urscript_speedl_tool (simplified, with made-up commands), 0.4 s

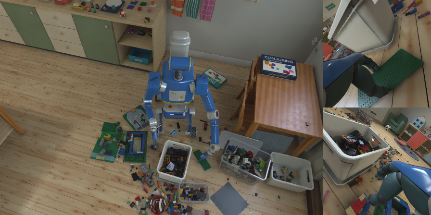R -38 1957 1027, 12 99 0, -3 0 -100, 60, tips 15 9 124, 21 84 125, 4 84 125. L 433 2118 906, 0 100 0, 88 0 48, 62, tips 14 -10 124, 21 -86 125, 4 -89 125. Base. Camera 2138, 1 80 60, 100 -1 0

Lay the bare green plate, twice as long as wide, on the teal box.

right: speedl(in_tool([0.000, 0.000, 0.000, 0.00, 0.00, 0.00]), a=5)
right: rq_move(95)
right: set_thumb([0.000, 0.000, 0.000])
right: set_index([0.000, 0.000, 0.000])
right: set_middle([0.000, 0.000, 0.000])
left: speedl(in_tool([0.000, 0.001, -0.039, 0.00, 0.00, 0.00]), a=5)
left: rq_move(130)
left: set_thumb([0.000, 0.000, 0.000])
left: set_index([0.000, 0.000, 0.000])
left: set_middle([0.000, 0.000, 0.000])
set_base([0.000, 0.000, 0.000])
